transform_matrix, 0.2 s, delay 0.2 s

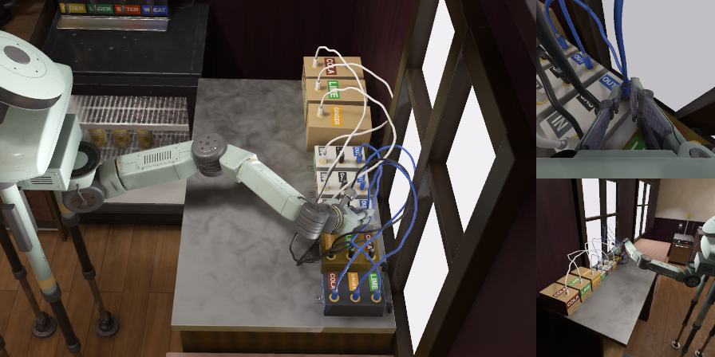R 984 -65 87, 64 55 -55, 66 -75 1, 15. Base. Camera 693 -1164 1433, 2 67 -74, 100 0 3
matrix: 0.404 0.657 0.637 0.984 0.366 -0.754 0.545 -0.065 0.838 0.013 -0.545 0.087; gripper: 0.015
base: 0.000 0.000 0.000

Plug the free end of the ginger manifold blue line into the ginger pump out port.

matrix: 0.421 0.656 0.627 0.985 0.373 -0.755 0.539 -0.064 0.827 0.007 -0.562 0.072; gripper: 0.000
base: 0.000 0.000 0.001
